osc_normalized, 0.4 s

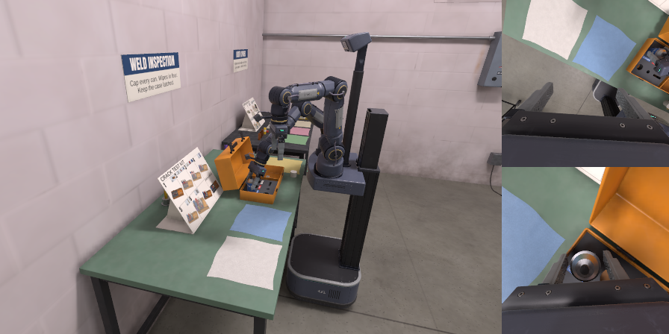R 473 287 87, 31 27 -91, 66 -75 0, 61. L 296 570 402, 0 0 -100, 36 -93 0, 110. Base. Camera 148 1643 804, 21 -89 -40, -97 -24 2

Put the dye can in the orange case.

[-0.021, -0.023, 0.066, 0.000, 0.000, 0.000, -0.10, 0.000, 0.000, 0.000, 0.000, 0.000, 0.000, -1.00, 0.000, 0.000, 0.000]
